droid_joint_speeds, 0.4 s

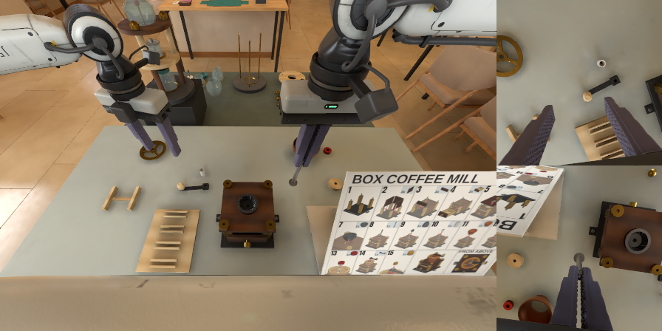R joints 112 35 -97 116 -71 88 79, 374 -116 237, 0 -1 -100, 1 100 -1, 6. L joints 105 48 -103 103 -81 86 -141, 459 232 179, 0 0 -100, -25 -97 0, 72. Torso joints 398. Base. Head 0 54. Camera 143 0 537, 58 0 -81, 0 -100 0

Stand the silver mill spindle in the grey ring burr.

[0.03, -0.64, 0.12, -0.14, 0.11, -0.10, 0.51, 1.00, 0.00, 0.00, 0.00, 0.00, 0.00, 0.00, 0.00, 0.44, -0.001, 0.000, 0.000, 0.000, 0.00, 0.00]
